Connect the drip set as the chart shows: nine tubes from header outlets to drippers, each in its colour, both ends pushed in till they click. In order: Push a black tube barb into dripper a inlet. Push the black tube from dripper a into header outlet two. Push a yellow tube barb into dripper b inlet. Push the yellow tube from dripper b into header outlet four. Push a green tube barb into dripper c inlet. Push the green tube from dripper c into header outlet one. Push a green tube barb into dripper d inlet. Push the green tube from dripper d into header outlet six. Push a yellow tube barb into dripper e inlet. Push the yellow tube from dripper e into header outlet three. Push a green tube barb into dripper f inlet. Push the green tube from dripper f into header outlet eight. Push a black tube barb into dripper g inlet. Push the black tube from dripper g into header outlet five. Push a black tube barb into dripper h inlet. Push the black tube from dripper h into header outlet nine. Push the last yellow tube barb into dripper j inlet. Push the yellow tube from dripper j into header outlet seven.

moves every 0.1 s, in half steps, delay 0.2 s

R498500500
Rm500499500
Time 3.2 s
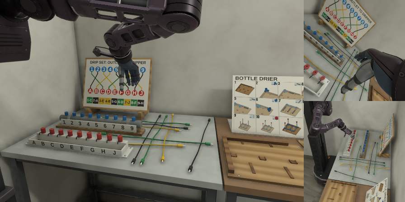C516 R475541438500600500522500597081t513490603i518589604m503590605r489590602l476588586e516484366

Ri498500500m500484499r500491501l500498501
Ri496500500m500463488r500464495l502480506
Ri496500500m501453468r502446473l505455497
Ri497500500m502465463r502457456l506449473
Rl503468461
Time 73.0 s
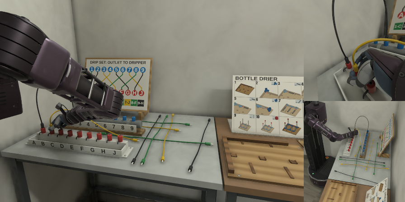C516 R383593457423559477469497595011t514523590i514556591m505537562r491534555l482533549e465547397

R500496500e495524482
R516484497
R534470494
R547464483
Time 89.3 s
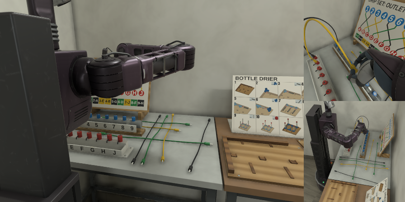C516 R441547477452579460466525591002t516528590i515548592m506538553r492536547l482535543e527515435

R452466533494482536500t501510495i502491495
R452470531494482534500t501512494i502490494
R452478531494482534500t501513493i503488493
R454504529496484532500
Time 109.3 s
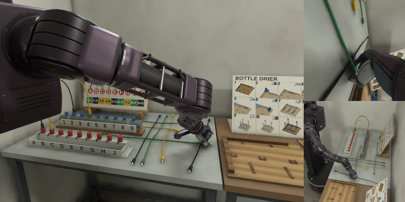C516 R560609443555583487523500597002t515528589i516549591m506537559r492534553l482533548e526536370

Rt501505498i500494497r500500498l500500498
Rt500503499i500497499m500500497r500500498
R498496500r500500498l500500498
R502480496m500500498r500500498
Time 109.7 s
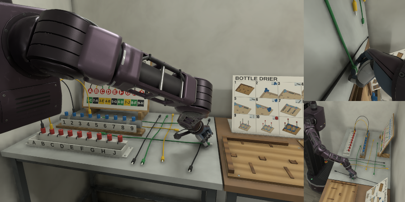C516 R560609443554583487523500597003t515528589i515549591m506537555r492534550l482533545e526536370

R507458492502500500500t501505498i501494498m500500498r500501498l500501499
R519438485502502504500
R531424476504504506500e538448462
R540414469504504506500t501506498i501494497m500501499r499501499l500501499
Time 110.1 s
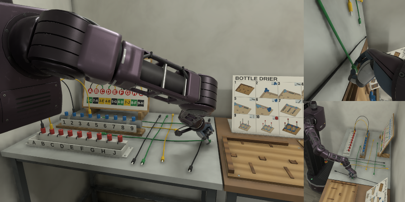C516 R562602442554583488523499597003t515528589i515548591m506537553r492535548l482534544e530531366

R546408465504504506500t501508497i502493496
R548404463506504508500t501509497i502491496
R546404463506504508500t501510496i502490495r500501499
R542400467507504510500t500506498i500494497
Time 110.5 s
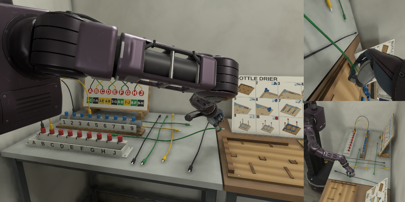C516 R573581434549587490526496596002t515528590i517548592m506538553r491535547l482535543e537520355

R536400472507504510500t500505498
R529396478507504510500t501505498e510448463
R519392483507504510500
R513388487507506510500t502506498
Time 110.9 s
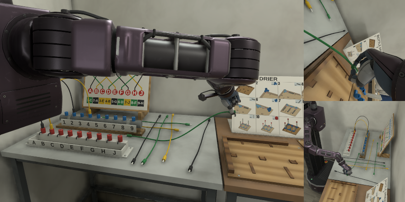C516 R579563429543590493529494595003t514528590i516548592m506538553r492536547l482535543e540510346

R509388489507504510500t501505498
R509386491509504509500
R509388491509504509500
R509388491507506510500
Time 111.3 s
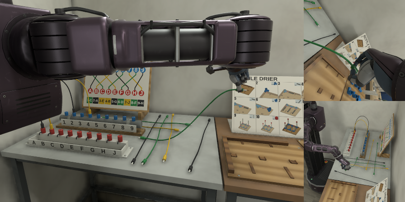C516 R582540427537593497532490594003t515528590i515548592m506538553r492536547l482535543e541501342

R507386492507506510500e496460506
R507388492507504510500e492456506
R507394492509504509500
R504432494
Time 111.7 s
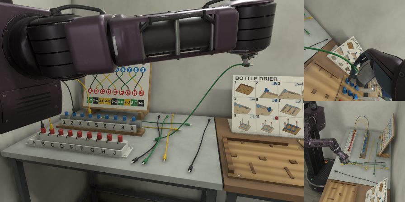C516 R584517426530595501536488592003t515528590i515548592m506538553r492536547l482535543e540493343

R498472496
R498496500500500500500
hold
hold
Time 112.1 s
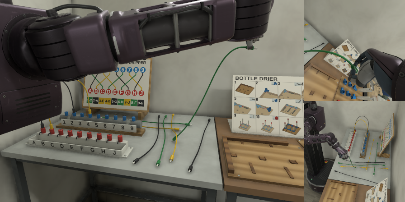C516 R585509425527596503538487592003t515528590i515548592m506538553r492536547l482535543e539490344

hold
R496498498
hold
hold
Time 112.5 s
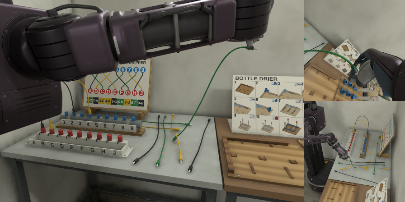C516 R585509425527596503538487592003t515528590i515548592m506538553r492536547l482535543e539490344

hold
hold
hold
hold
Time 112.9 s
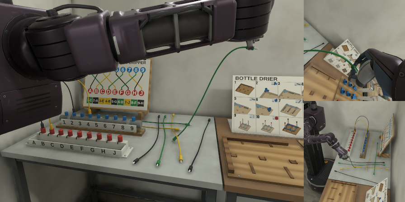C516 R585509425527596503538487592003t515528590i515548592m506538553r492536547l482535543e539490344

hold
hold
hold
hold
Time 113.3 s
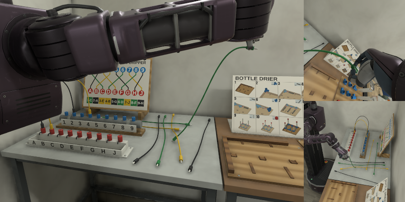C516 R585509425527596503538487592003t515528590i515548592m506538553r492536547l482535543e539490344

hold
hold
hold
hold
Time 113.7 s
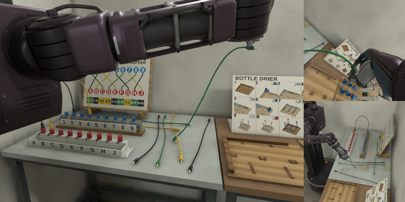C516 R585509425527596503538487592003t515528590i515548592m506538553r492536547l482535543e539490344

hold
hold
hold
hold
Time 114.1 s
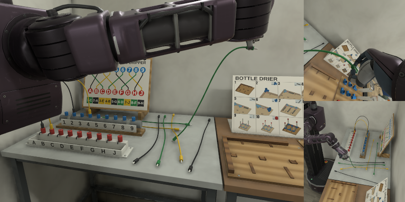C516 R585509425527596503538487592003t515528590i515548592m506538553r492536547l482535543e539490344

hold
R500496496500502502500
R512490471499508514500
R521484445498514528500
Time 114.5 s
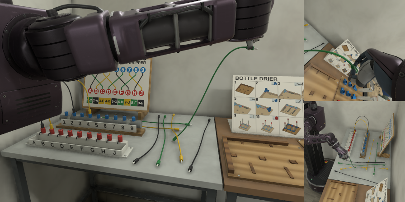C516 R585509425527596502538487591003t515528590i515548592m506538553r492536547l482535543e539490344

R510490439498518534500
R491500448498520534500t501507498i501493495e501490484
R474510462498520534500t501505499i501494496e501486478
R464516468496520536500t501506498i501493496e496488472
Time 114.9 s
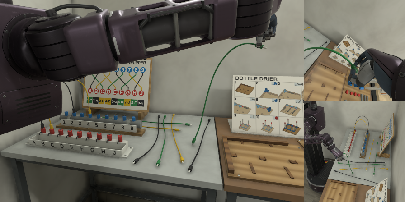C516 R587507414505600499551498586003t515528590i515548591m506538553r492536547l482535543e539489342

R458520471496520536500t501505498i501494497e498490474
R456522471498520536500t501507497i501493496e500494470
R456522473498518536500t501509496i502492495e498494470
R454522473498516536500t501510496i502491494e498496470
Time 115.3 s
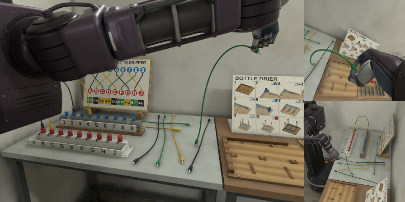C516 R577512407476597499562516577003t515527590i515548591m506538553r492536547l482535543e539486336

R447522479500512536500t501511495i502489493e500500472
R439522486502506538500t501512495i502488493e498502470
R432522494504500540500t502512494i502488492e498506474
R424522499506496540500
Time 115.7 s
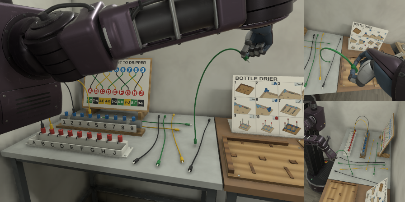C516 R567516403455589502562530573002t515528590i518548591m506538553r492536547l482535543e539486329

R422522503508494540500
R420524503508492540500
R420524503508492540500
R420524503508494540500
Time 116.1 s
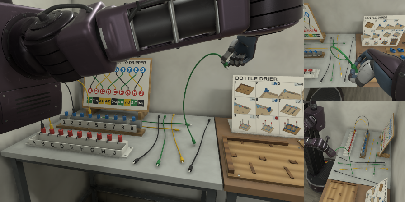C516 R551521403432573504549542576002t516528590i515548591m506538553r492536547l482535543e539490324

R420524503508494540500
R426522503508494538500
R450514503506496526500
R480506501
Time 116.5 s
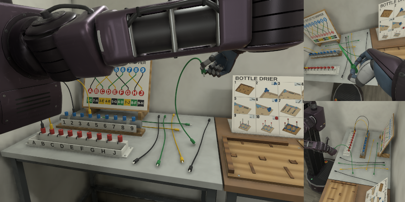C516 R533525404413549504531550581002t516528590i515548591m506538553r492536547l482535543e539496321

Rt500510496i502489494
Rt499506498i501493496
Rt499504499i501494497
hold
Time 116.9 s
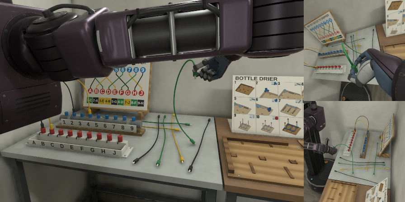C516 R532526404412547504530550581003t515528590i516548591m506538553r492536547l482535543e539497320

hold
R496500502t501506498
hold
hold
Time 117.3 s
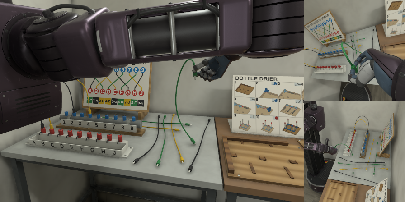C516 R532526404412547504530550581003t515527591i516548591m506538553r492536547l482535543e539497320

R498498502
hold
R484502505502498502500
R447514517510492505500
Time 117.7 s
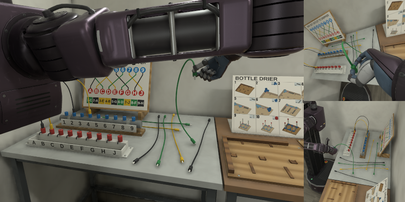C516 R532526404412547504530550581003t515527591i516548591m506538553r492536547l482535543e539497320

R410524530517488511500
R392530537521486513500
R392530539521488513500t500507497i501493496e505510524
R392530537521488513500t500509496i501491495e506508530
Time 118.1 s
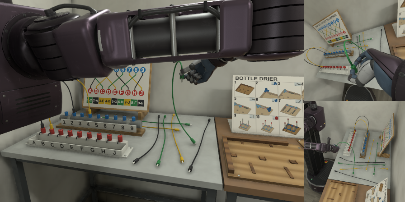C516 R517530409409541501521543588003t515527591i516548591m506538553r492536547l482535543e540499322

R392530537519488515500t501510495i502490494
R392532537519486515500t501512494i502489493
R392532539521486513500t501513494i502488492
R390532539521488513500e499566556
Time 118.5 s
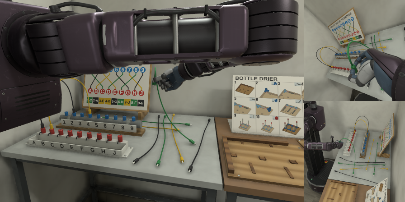C516 R495536417405532497508532594002t515528590i519548591m506538552r492536547l482535543e541502331

R390530537521488513500e494586559
R390530537521488515500e486596561
R390530539521488513500e476592568
R392536539517488509500e468588570
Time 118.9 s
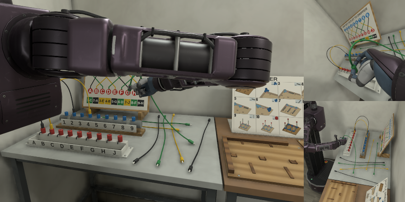C516 R473542424403524492496518598002t514528590i516548591m506538552r492536547l482535543e540517344

R396538540514490503500e462570574
R396542540512490497500e459552581
R398544540512492493500e457534585
R396546540509492491500
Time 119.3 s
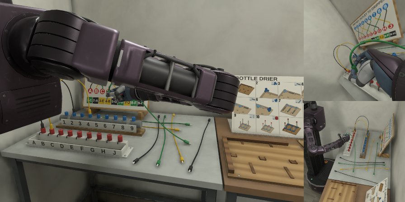C516 R449551433404522485486507599002t514528590i516548591m506538552r492536547l482535543e532531360

R398546542509492489500
R398546542509492489500
R398548542509492489500
R398548540509492489500
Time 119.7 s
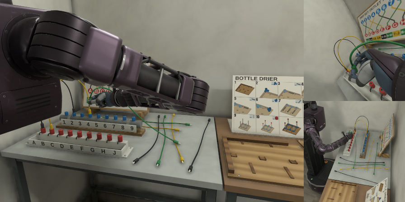C516 R428560442406529481480501598002t514528590i516548591m506538552r492536547l482535543e521537377

R400548540509492489500
R404548538507494490500e413516559
R410550536507494488500t503512494
R422556529505494486500
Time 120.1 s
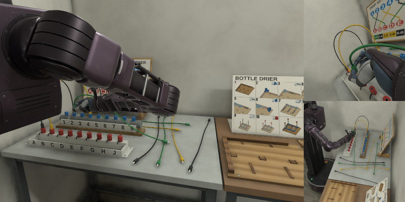C516 R411569449409535478475498597002t514528590i516548591m506538552r492536547l482535543e503543391

R433560522503494484500
R445554515501496482500
R459544511499496482500
R478530505499498488500
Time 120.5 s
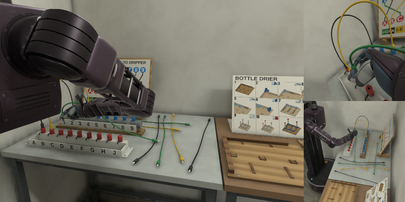C516 R396582454415546474470499595002t516528590i516548591m506538552r492536547l482535543e487546397

R492518502
R500512500t501510496i501490494
R500508500t501506498i500494497
Rt501505498
